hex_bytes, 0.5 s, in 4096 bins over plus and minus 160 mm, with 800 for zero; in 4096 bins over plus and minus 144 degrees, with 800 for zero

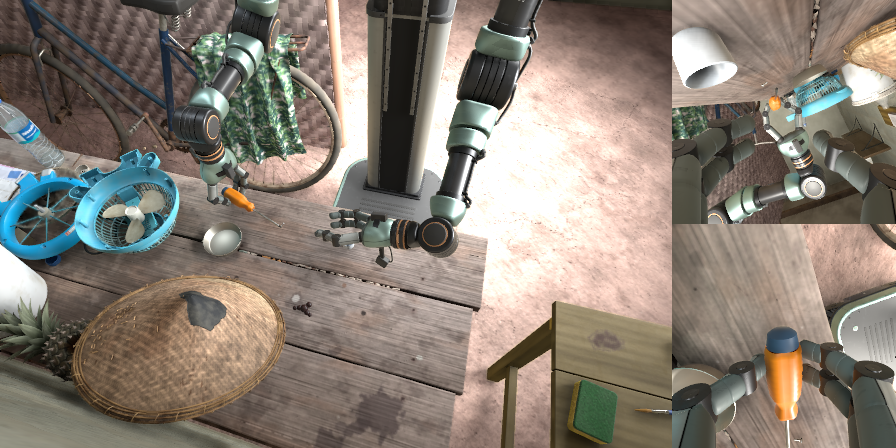R -309 757 569, 0 100 0, 56 0 83, 23, tips 0 -21 145, 12 19 146, -12 19 146. L -62 716 441, -91 27 31, -40 -49 -77, 50, tips 0 34 146, 12 -33 146, -12 -33 147. Camera 1497, -6 85 53, 100 7 0

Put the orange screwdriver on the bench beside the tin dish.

7FE8198C67FF8007F8EF68008008008008008008008008008008008008008008009A9800800800800800800800800800
